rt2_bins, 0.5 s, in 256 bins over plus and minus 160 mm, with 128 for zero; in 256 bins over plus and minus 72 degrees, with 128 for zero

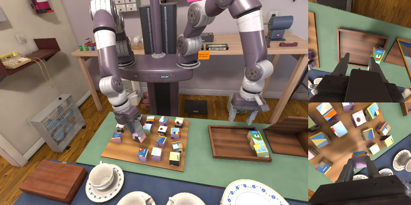R 480 -4 883, 5 27 -96, 37 89 26, 38. L 364 415 881, 2 -4 -100, -3 100 -4, 60. Base. Camera 894 202 1357, -78 -22 -59, -20 98 -9

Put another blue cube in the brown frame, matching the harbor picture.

0 91 180 137 156 151 87 255 129 43 159 98 119 125 118 128 128 128
